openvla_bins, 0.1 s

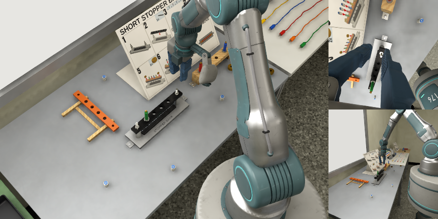R 65 -118 1342, -1 57 82, 71 58 -40, 27. Camera 1187, 0 -57 -82

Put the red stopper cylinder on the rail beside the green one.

140 117 138 128 128 128 77
